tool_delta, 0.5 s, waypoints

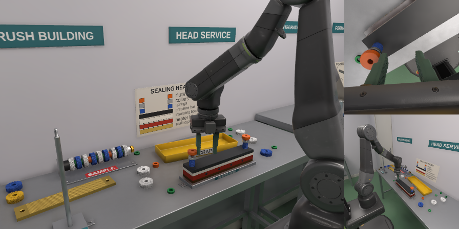R 117 381 795, 0 100 -1, 100 0 7, 44. Base. Camera 1283, 0 30 95, 100 0 0

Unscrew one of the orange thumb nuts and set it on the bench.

R519465500500501500501 B500500500
